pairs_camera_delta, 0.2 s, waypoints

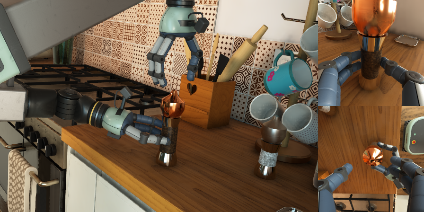R 37 -65 714, -4 95 32, -79 16 -59, 71, tips 0 -44 146, 12 44 146, -12 44 146. L 15 71 750, 95 31 -8, -16 23 -96, 30, tips 0 24 145, 12 -24 146, -12 -24 146. Camera 1225, 11 -96 -25

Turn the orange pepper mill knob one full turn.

R: position x=-2 y=+27 z=+7 rotation rx=-2.0 ry=-0.7 rz=+2.0 grip=-6 thumb thumb_x=+0 thumb_y=+5 thumb_z=-1 index index_x=+0 index_y=-4 index_z=+0 middle middle_x=+0 middle_y=-4 middle_z=+0 | L: position x=+0 y=+0 z=+0 grip=-15 thumb thumb_x=+0 thumb_y=-23 thumb_z=-10 index index_x=+0 index_y=+17 index_z=-6 middle middle_x=+0 middle_y=+19 middle_z=-6
